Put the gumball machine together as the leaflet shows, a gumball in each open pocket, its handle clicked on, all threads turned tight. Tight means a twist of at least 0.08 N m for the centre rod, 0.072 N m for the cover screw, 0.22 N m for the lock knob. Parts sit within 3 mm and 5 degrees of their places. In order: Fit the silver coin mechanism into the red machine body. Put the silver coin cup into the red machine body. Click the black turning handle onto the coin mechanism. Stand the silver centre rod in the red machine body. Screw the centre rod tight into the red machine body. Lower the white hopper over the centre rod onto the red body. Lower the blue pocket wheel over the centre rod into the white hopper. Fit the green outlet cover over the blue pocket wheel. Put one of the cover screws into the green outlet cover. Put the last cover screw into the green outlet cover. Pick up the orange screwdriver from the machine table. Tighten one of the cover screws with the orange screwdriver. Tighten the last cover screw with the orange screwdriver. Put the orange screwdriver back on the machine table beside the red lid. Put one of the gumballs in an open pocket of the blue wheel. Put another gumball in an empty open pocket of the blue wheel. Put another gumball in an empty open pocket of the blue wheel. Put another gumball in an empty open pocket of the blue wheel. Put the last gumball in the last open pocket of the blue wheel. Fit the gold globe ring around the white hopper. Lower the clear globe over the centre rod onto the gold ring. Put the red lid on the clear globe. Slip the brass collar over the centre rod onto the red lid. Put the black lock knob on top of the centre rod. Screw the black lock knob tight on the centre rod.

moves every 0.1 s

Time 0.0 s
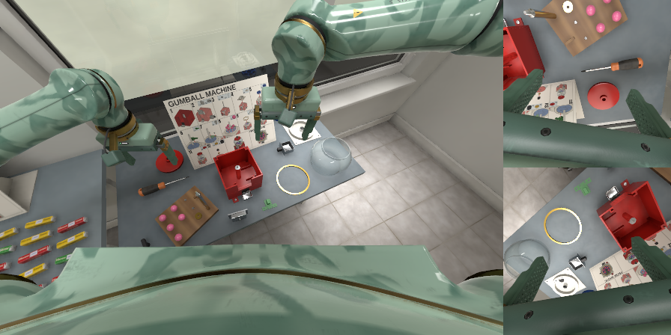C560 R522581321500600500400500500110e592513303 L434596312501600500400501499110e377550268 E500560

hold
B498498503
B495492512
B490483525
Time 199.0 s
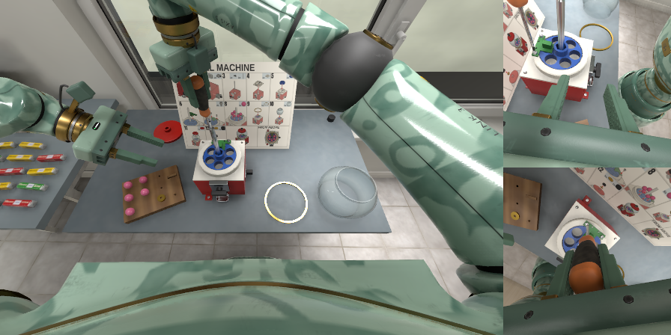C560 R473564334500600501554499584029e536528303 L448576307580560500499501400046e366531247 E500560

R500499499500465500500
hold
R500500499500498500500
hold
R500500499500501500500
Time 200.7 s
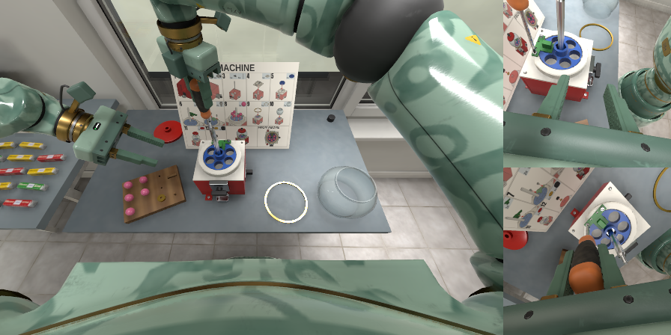C560 R474565335500600500577500436029e539517303 L448576307580560500499501400046e366531247 E500560

R502502499500536500500
R501502499500534500500
R501502499500534499500
R501502499500534499500
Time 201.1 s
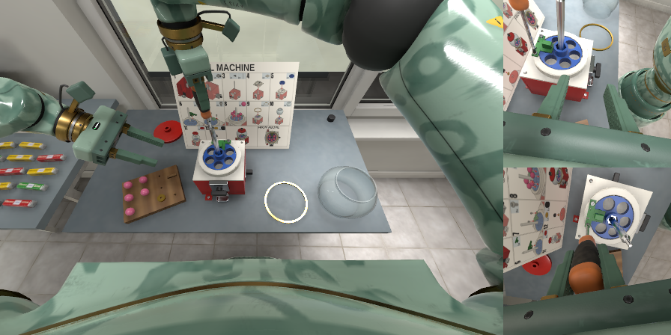C560 R474565335500600501537501407029e539513302 L448576307580560500499501400046e366531247 E500560

R501503499500534499500
R501503499499533500500
R501503499499534500500e499499500
R501503499500534499500
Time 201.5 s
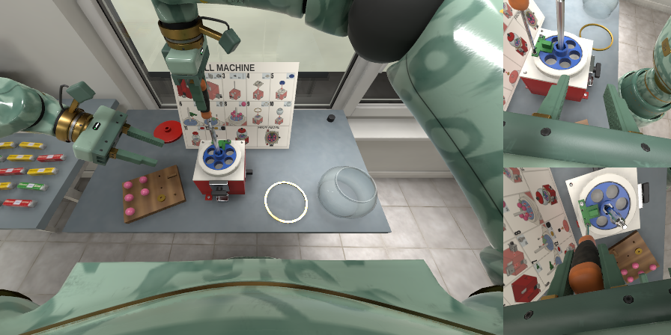C560 R474565334499600500496500400029e539510302 L448576307580560500499501400046e366531247 E500560

R501503499500534499500e498500500
R501503499500534499500
R501503499500534499500e499499499
R501503499500533499500e499501500
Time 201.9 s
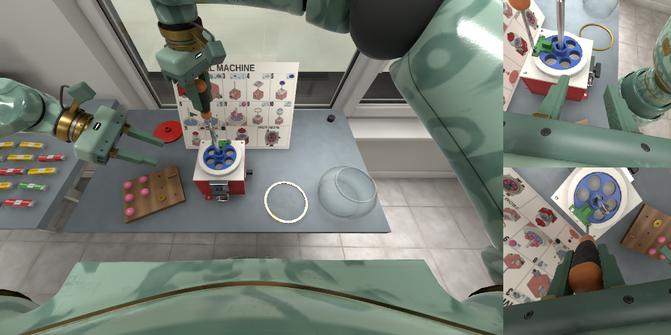C560 R474565334500600501444500417029e539509302 L448577307580560500499501400046e366531247 E500560

R501503499500533499500
R501503500499533500500e499502501
R501503499499534499500
R500503499500534499500e498505501
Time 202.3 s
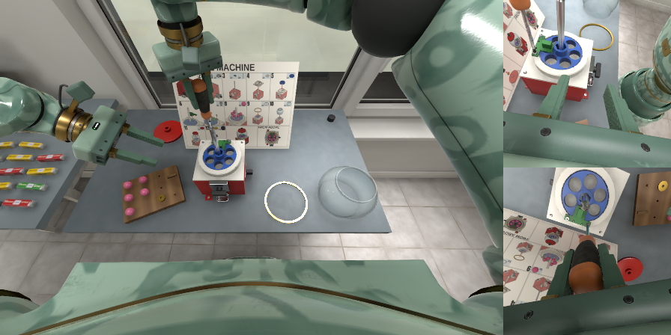C560 R474565334499600500412500452029e539509301 L448576307580560500499501400046e366531247 E500560

R500503499500534499500
R501503500500532499500
R500499500500500500500
hold
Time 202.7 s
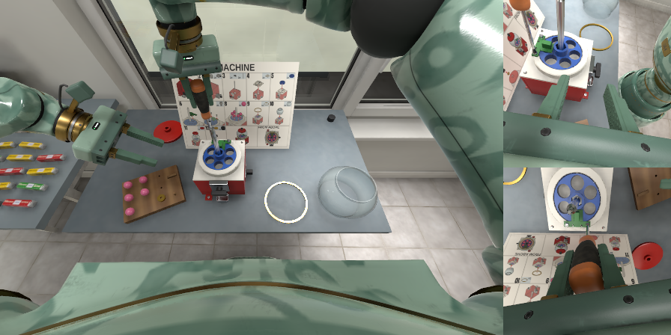C560 R474565334499600500405500470029e539509301 L448576307580560500499501400046e366531247 E500560

hold
hold
hold
R501500500500501500500
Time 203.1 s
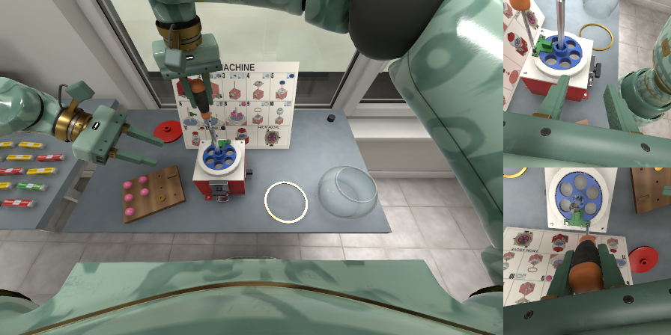C560 R474565334500600500405500469029e539509301 L448576307580560500499501400046e366531247 E500560

R501501500500505500500
R500502499500509500500
R500502499500512500500
R500502499500513500500e499504502
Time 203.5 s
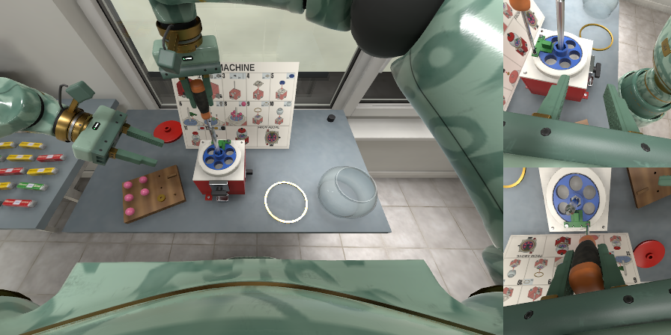C560 R474565334499600501402499482029e539509301 L448576307580560500499501400046e366531247 E500560

R500502500500509500500
hold
hold
hold
R500498500500494500500
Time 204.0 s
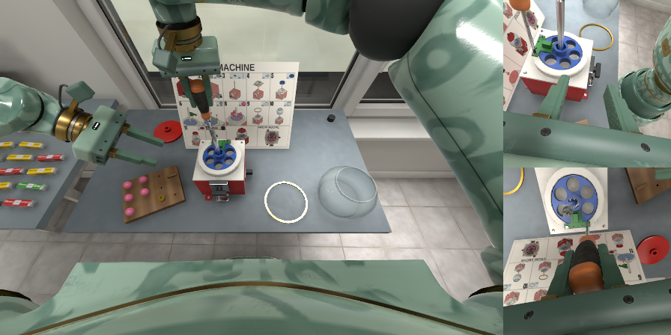C560 R474565334499600501401499487029e539510302 L448576307580560500499501400046e366531247 E500560

R500493500500487500500
R501484500500482500500
R502479500501478500500
R503482500501470500500
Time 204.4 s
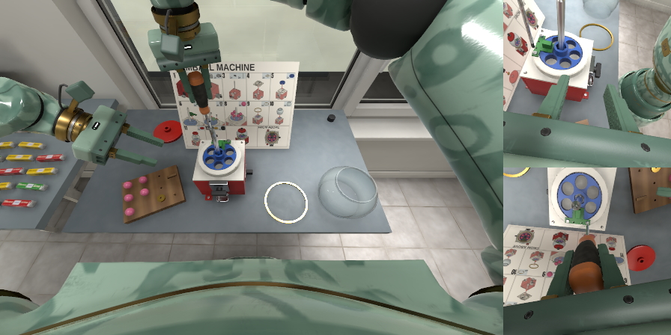C560 R474560334499600501407499463029e539509301 L448576307580560500499501400046e366531246 E500560

R504489500500464499500
R505493501500460499500
R504495500500460500500
R504497500500461500500
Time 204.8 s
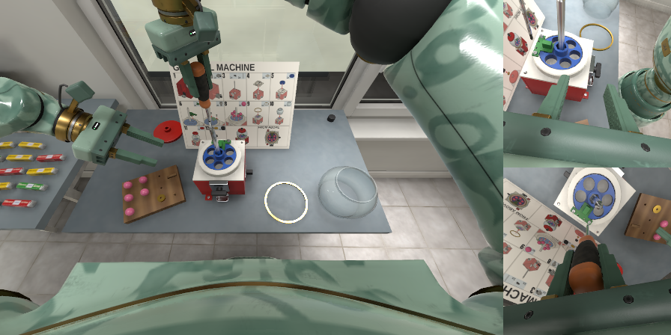C560 R475556334500600500434500425029e540511302 L448576307580560500499501400046e366531246 E500560

R504497500500461500500
R504498500500460500500
R504498500500460500500
R505499500500459500500
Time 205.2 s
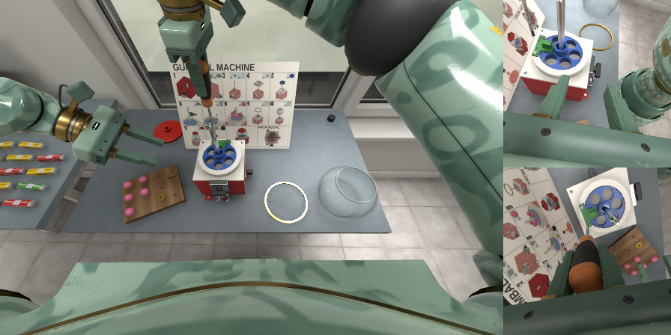C560 R477556334499600499486499401029e541516303 L448576307580560500499501400046e366531246 E500560

R505499500501460500500
R504500500501460500500
R504500500500460500500
R504500500500459499500
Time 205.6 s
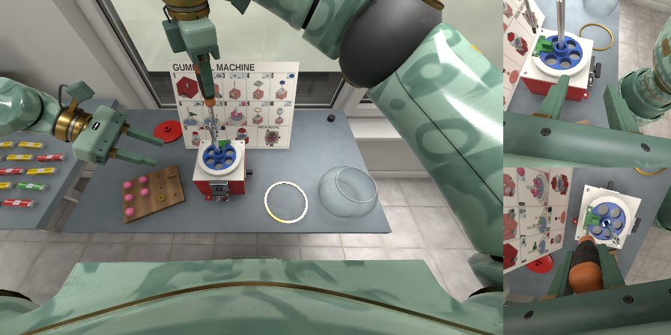C560 R479556334500600499549499413029e542520304 L448576307580560500499501400046e366531246 E500560

R504500500501460500500
R504500499501459500500e504507501
R505501499500460500500e503501502
R504501499500460499500e505500500
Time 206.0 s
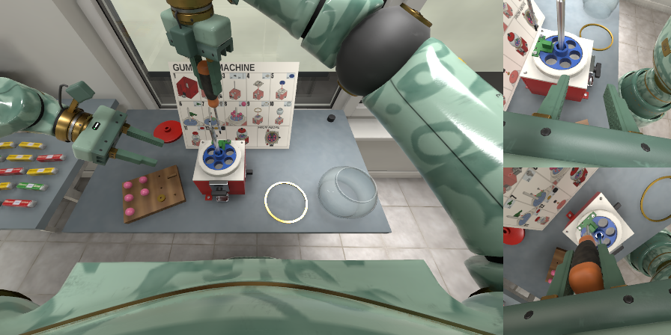C560 R481556334500600499589499455029e543523305 L448576307580560500499501400046e366531247 E500560

R504501500500460500500e504501501
R504501500500460500500e505501501
R504502499500460500500e503502502
R504502499500460500500e505504501
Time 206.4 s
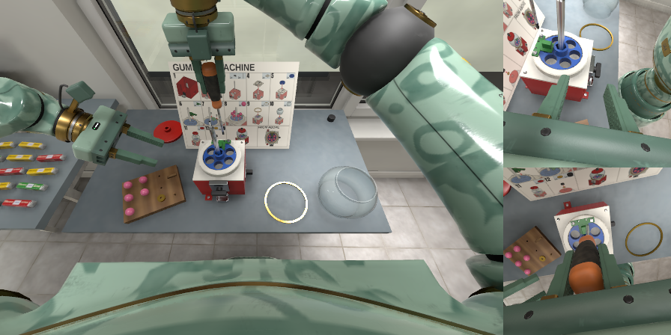C560 R482557334501600499599499511029e544523306 L448576307580560500499501400046e366531246 E500560

R503502499500460500500e504503501
R503502499500460500500e503502501
R503503499500460500500e504503501
R504503499500459500500e505504501
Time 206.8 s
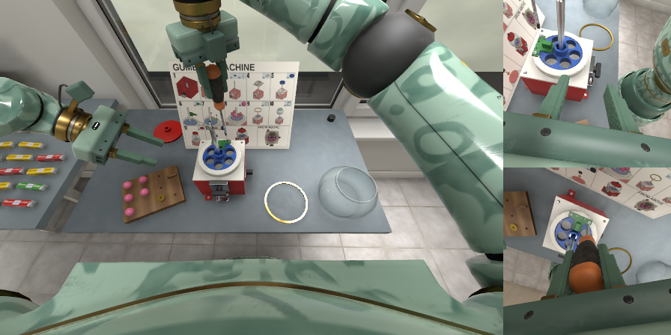C560 R483558334501600500577499564029e546525306 L448576307580560500499501400046e366531246 E500560

R503503499500461500500e503503501
R502502499500467500500
R502502499500476500500e503501501
R501501499500486500500
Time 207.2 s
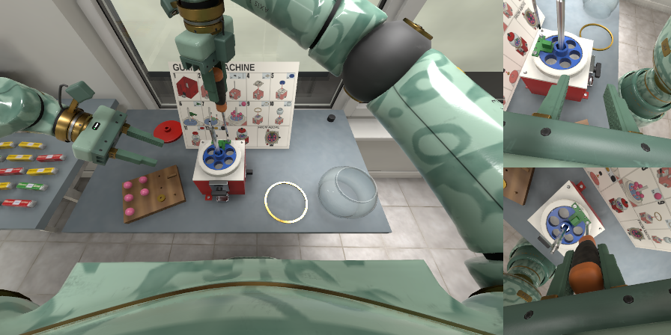C560 R484560334501600500540500592029e547526306 L448576307580560500499501400046e366531246 E500560

hold
hold
hold
hold
R501500499
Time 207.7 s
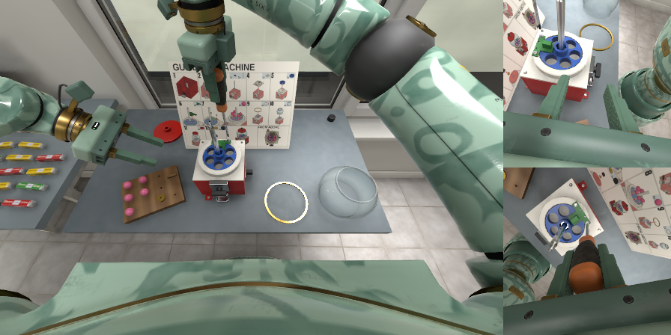C560 R484560334501600500535500594029e547526306 L448576307580560500499501400046e366531246 E500560

R501503499500500501500
R501505499
R501505499
R500504499501500501500
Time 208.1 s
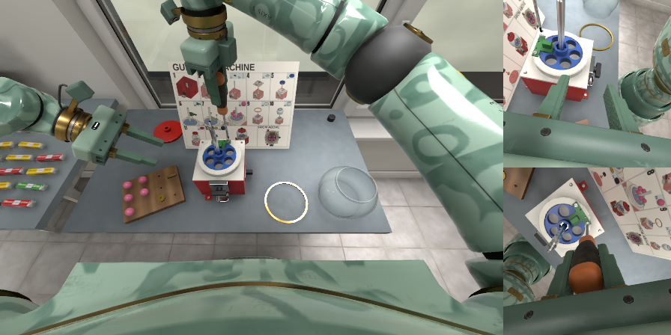C560 R485562334500600500535500594029e548528307 L448576307580560500499501400046e366531246 E500560

R500505499
R500506499
R500506500
R500504499
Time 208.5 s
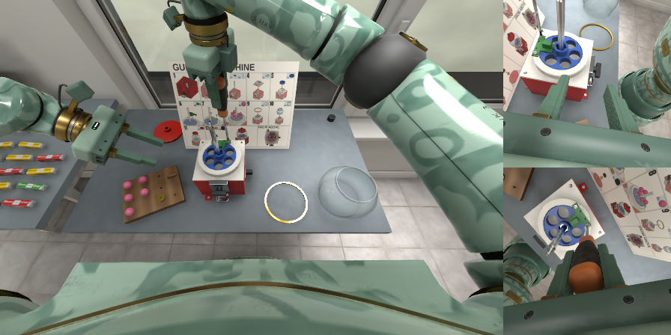C560 R485564334499600501535500594029e549530307 L448576307580560500499501400046e366531246 E500560

R500499499
hold
hold
hold
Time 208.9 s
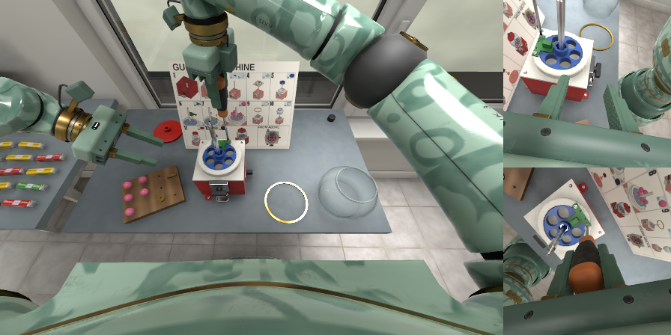C560 R485564334499600501535500594029e549530307 L448576307580560500499501400046e366531246 E500560

hold
hold
R501501500499507500500
R501502500499516500500
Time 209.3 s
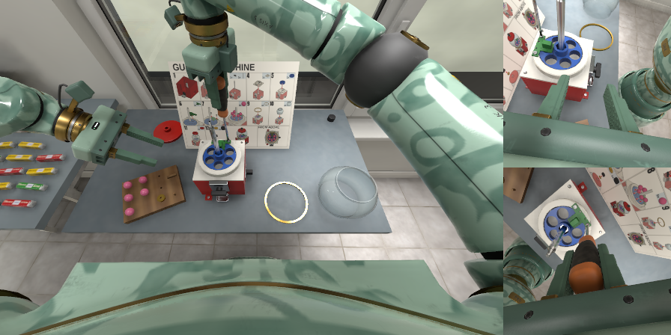C560 R485564334499600501538500592029e549530307 L448576307580560500499501400046e366531246 E500560

R500502500499533500500
R500503500499548500500
R500503500499556500500
R501503500499559500500
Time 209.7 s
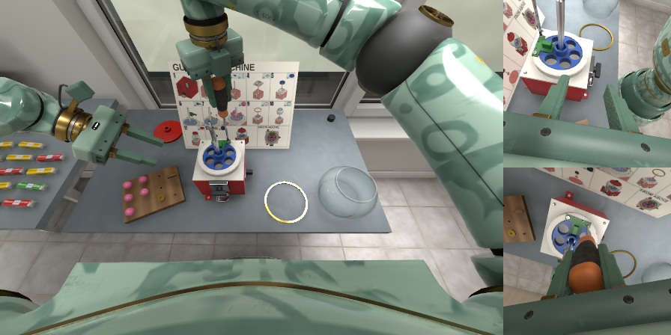C560 R485564334500600501589500546029e550524307 L448576307580560500499501400046e366531247 E500560

R501502500499558500500
R501502500499559500500
R501502499499558500500
R501502499499559501500
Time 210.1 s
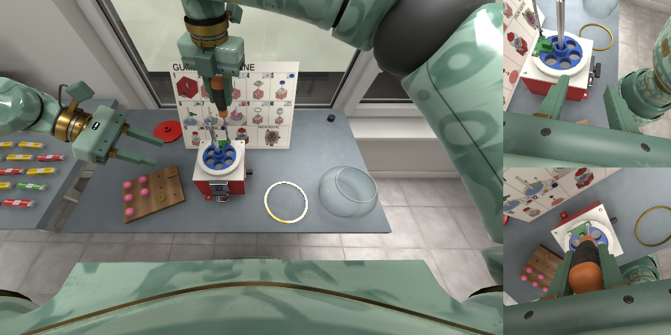C560 R485564335500600501593500464029e552516306 L448576307580560500499501400046e366531247 E500560

R501502499499559501500
R501502499498559501500
R500502499499559500500
R500502498499558500500
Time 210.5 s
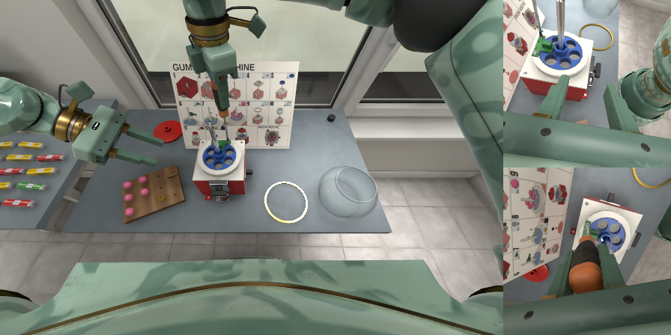C560 R485564334500600501536501407029e552509304 L448576307580560500499501400046e366531247 E500560

R500502498499559500500
R501503498499558501500
R501503498499558501500
R500503498499559500500
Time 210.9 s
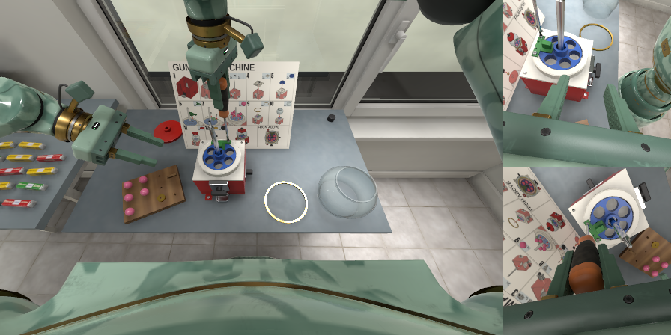C560 R486564334499600501456500410029e551502302 L448576307580560500499501400046e366531247 E500560

R500503499499559500500e495495498
R500503499499558500500e499502501
R500502499499558500500e501503501
R500502498499558500500e501503501
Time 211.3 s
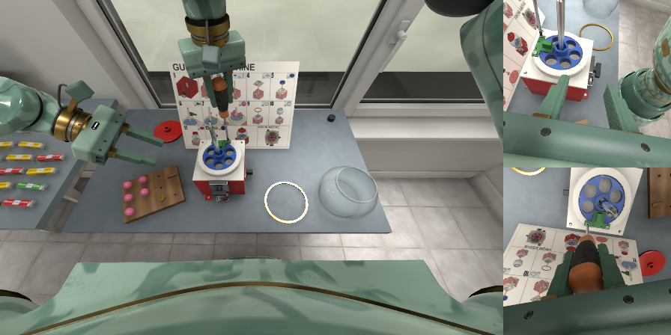C560 R485564334500600501404500473029e550500301 L448576307580560500499501400046e366531246 E500560

R500503498499558500500e499502501
R500503499499555500500e499499499
R500503499499536500500
R500502499499514500500
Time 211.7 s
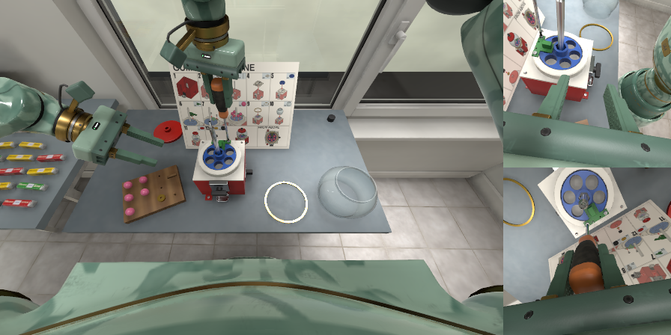C560 R485564334500600501405499533029e550499301 L448576307580560500499501400046e366531247 E500560

hold
hold
R501499499500493500500
R501496499500483500500
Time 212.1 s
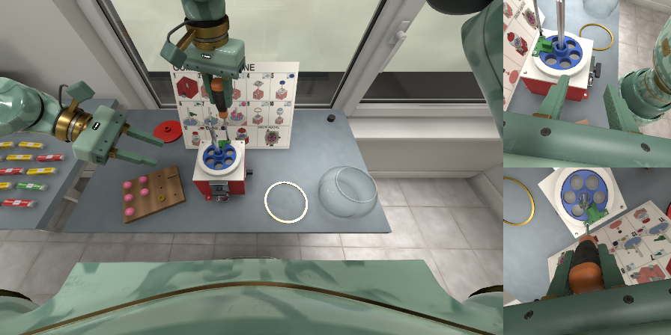C560 R485564334500600501405499531029e550499301 L448576307580560500499501400046e366531247 E500560

R501495499500467500500
R501497500500452500500
R501499500500444499500
R501500500500442499500
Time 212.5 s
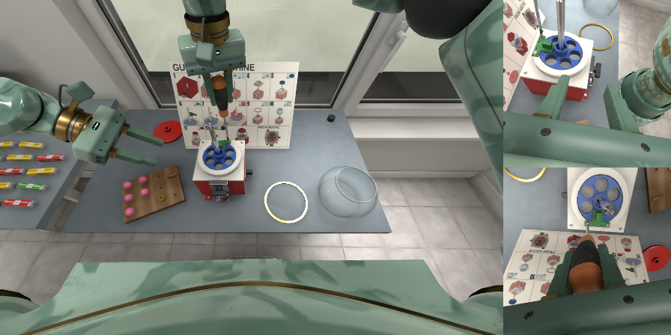C560 R485563334500600500408500461029e552505303 L448576307580560500499501400046e366531246 E500560

R500499500501442500500
R501499501501442500500
R501499501501443500500
R500500500500442500500
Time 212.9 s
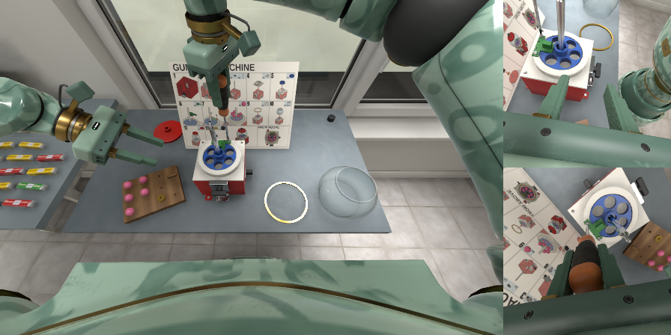C560 R486563334499600500467500406029e553513306 L448576307580560500499501400046e366531246 E500560

R499500500501442499500
R499500500501443499500
R499499501501442500500
R500499500500442500500
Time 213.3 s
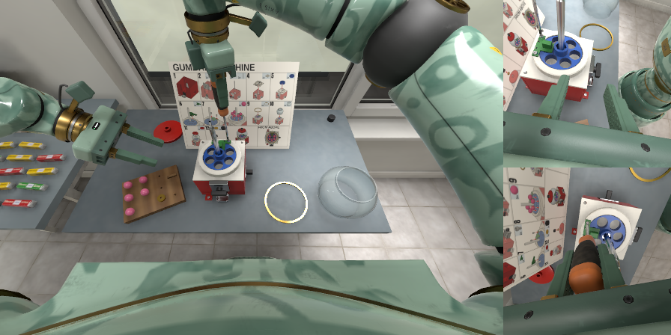C560 R485563334500600500548500412029e551521307 L448576307580560500499501400046e366531246 E500560

R500500500501442500500
R499500500501443500500
R499500499501442500500e492521500
R499499499501442500500e495516499
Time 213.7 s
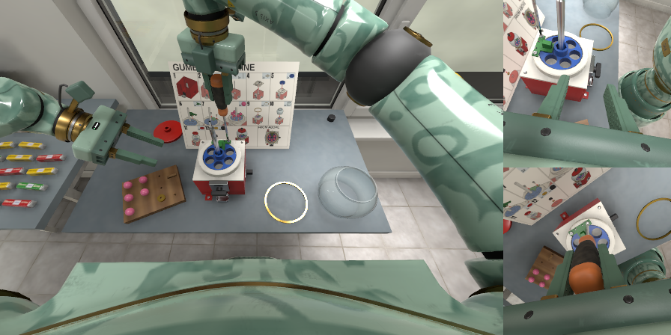C560 R485563334499600500597501477029e549529307 L448576307580560500499501400046e366531246 E500560

R499500499501443500500e497505500
R499499499501443499500e500498499
R500499499501442499500e499500500
R500499499501442500500e500500500
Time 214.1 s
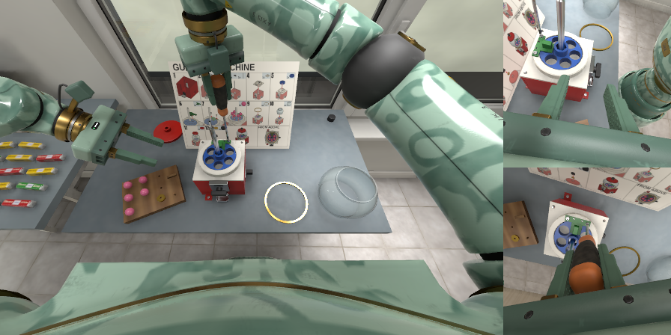C560 R485563334500600500583500556029e548530307 L448576307580560500499501400046e366531246 E500560

R500500498500442500500e501499500
R500500499500447500500
R500503499500472500500e500504500
R500506500500502500500
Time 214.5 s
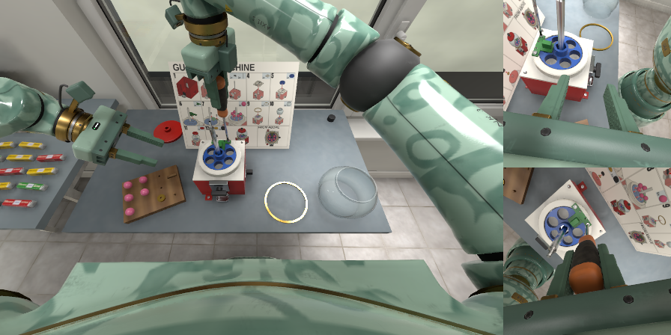C560 R485564334500600500541500591029e548531307 L448576307580560500499501400046e366531247 E500560

R501504500500531500500
R500502500500548501500
R500502500500557500500
R500502500499559500500e504486500
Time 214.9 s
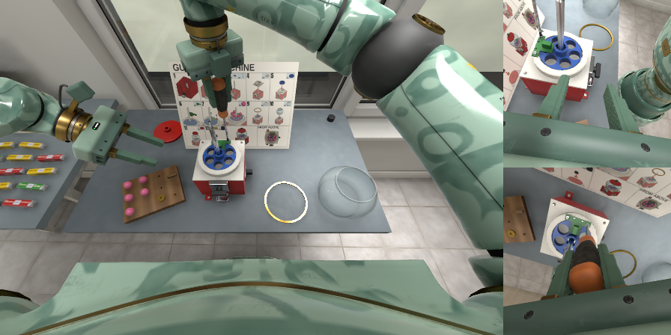C560 R485564334500600501589500545029e550526307 L448576307580560500499501400046e366531247 E500560

R501502500499558501500
R501502500499558501500
R501502500499558501500
R500502499499559500500
